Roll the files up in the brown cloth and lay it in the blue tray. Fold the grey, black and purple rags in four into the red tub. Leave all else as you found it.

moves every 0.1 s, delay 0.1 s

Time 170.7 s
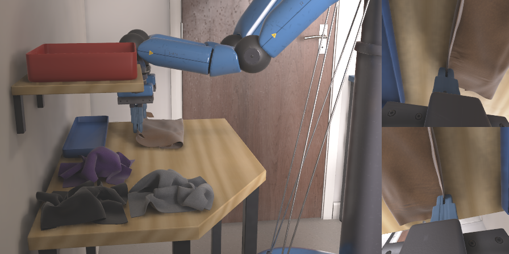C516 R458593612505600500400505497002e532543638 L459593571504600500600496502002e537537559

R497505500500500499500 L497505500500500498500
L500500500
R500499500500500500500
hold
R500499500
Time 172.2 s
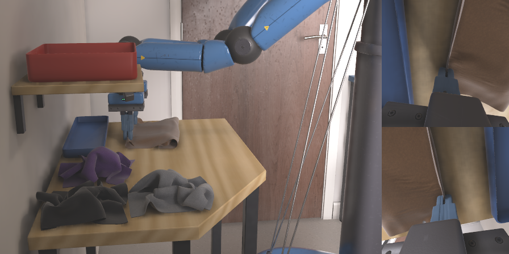C516 R451598612501600500400501498002e527539637 L452598571501600500600499503002e531531559

R497501500500500501520 L497501500500500500520
R496500500 L496500500
R495500500 L495499500
R494499500 L495500500
R494499500 L494500500
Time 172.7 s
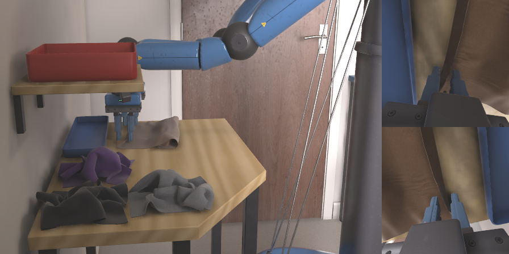C516 R449598612500600500400500498022e525537637 L450598571500600500600500503022e529528559

R492499499500500501500 L491499500500500502500
R490499499500500502500 L490499500
R490500500500500502500 L489499500500500502500
R490498500500500502500 L490498500500500503500
R493493500500500503500 L493493500500500503500
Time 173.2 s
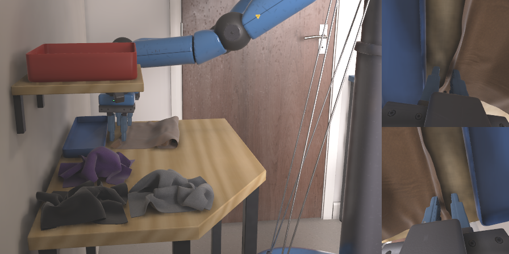C516 R444598612498600500400498498022e522534636 L445598571497600500600503503022e524522560

R497487500500500503500 L497487500500500502500
R503481500500500502500 L503481500500500502500
R508478500500500502511 L508479500500500502508
R512483499499500501500 L512484501
R515490498499500500533 L515491503501500500525
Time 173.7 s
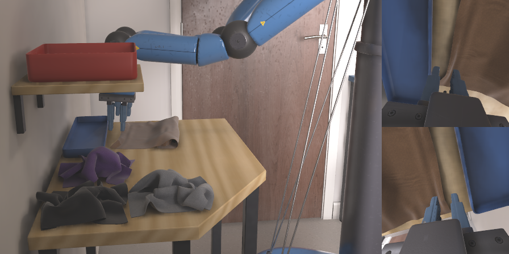C516 R444589612493600500400493498022e524536637 L446590571493600500600507503022e528527559

R520491497498500499500 L521493504
R526489495498500498532 L526491504502500499520
R530491494498500499500 L529491505
R531495494497500499513 L530492505502501499512
R531498493 L530495505503501499500
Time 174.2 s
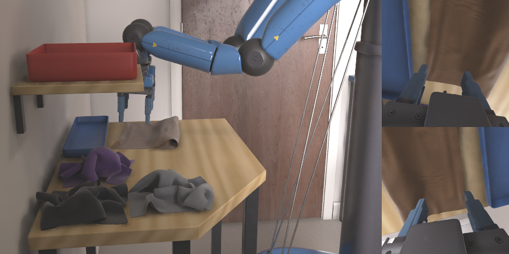C516 R458585610494600496400494498074e533544638 L459585573494600503600506503069e539539559

R530499492498499500509 L530498505503500499511
R530500493498499500500 L530500506502500499500
R529500493498500499504 L529501505502500500506
R524500494 L524500504502500500500
R517500496499500500500 L517500503
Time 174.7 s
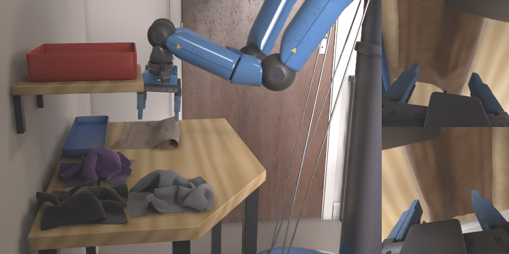C516 R474584606495600492400495497090e546551640 L475584576494600507600506503090e553548557

R509500498 L508500502
hold
R500501500
L500500500501500500500
hold
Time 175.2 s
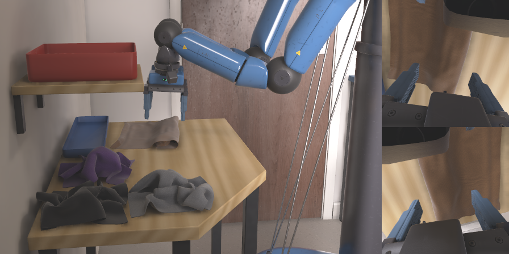C516 R478584605495599491400494498090e550553641 L478584577494600508600505502090e556550557

hold
hold
hold
hold
R500502500500500499487 L501502500500500499486
R501505500500499498500 L502505500500499498500
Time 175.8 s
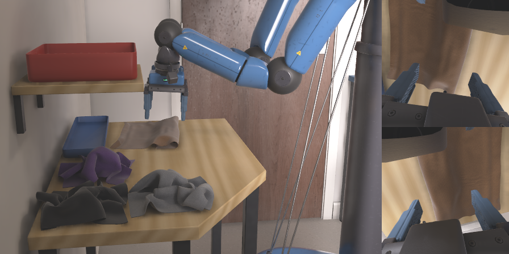C516 R478584605495599491400494497090e550553641 L478584577494599509600506502090e557550557

R503507501500499498500 L503508500500499498500
R503509501500499498500 L504509501500499498500
R503511501500499497500 L504510501500499498500
R502511501500499498500 L503510501500499498500
R501510500500499499500 L502511501
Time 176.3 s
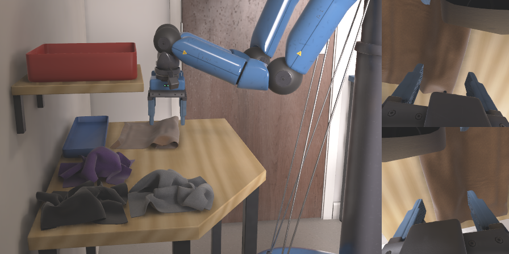C516 R479589605499600491400499496077e550553641 L480589577498600509600502504076e557551557

R501510500 L501511500
R501510500 L501511500
R500511500 L501510500
R500508500 L500508500
R500505500 L500506500
